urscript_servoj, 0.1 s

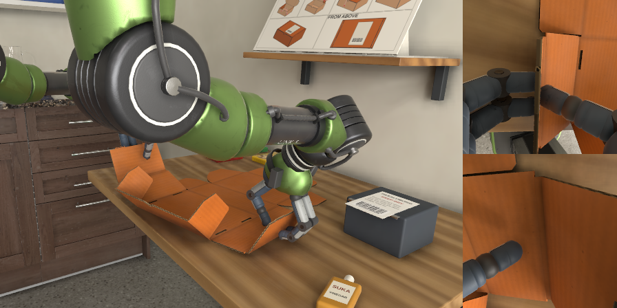R joints 10 2 82 48 -91 80, 463 -184 816, 0 15 -99, -4 -99 -15, 29, tips 0 -23 130, 12 23 130, -12 23 131. L joints 20 3 83 62 -101 66, 488 205 870, 19 -39 -90, -9 -92 38, 0, tips 0 6 129, 12 -9 130, -12 -8 130. Torso joints 736. Base. Camera -99 -521 1135, 76 60 -26, 63 -78 3
servoj([0.1784, 0.0282, 1.4240, 0.8429, -1.5963, 1.3903]) # right
rq_move(197) # right
set_thumb([0.000, -0.023, 0.130]) # right
set_index([0.012, 0.023, 0.130]) # right
set_middle([-0.012, 0.023, 0.131]) # right
servoj([0.3557, 0.0486, 1.4524, 1.0861, -1.7686, 1.1533]) # left
rq_move(255) # left
set_thumb([0.000, 0.006, 0.129]) # left
set_index([0.012, -0.009, 0.130]) # left
set_middle([-0.012, -0.008, 0.130]) # left
set_torso([0.736])
set_base([0.000, 0.000, 0.0000])

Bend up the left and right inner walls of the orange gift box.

servoj([0.1775, 0.0275, 1.4245, 0.8443, -1.5962, 1.3907]) # right
rq_move(199) # right
set_thumb([0.000, -0.022, 0.129]) # right
set_index([0.012, 0.021, 0.130]) # right
set_middle([-0.012, 0.022, 0.130]) # right
servoj([0.3553, 0.0488, 1.4513, 1.0870, -1.7686, 1.1517]) # left
rq_move(254) # left
set_thumb([0.000, -0.004, 0.123]) # left
set_index([0.012, 0.003, 0.122]) # left
set_middle([-0.012, 0.002, 0.123]) # left
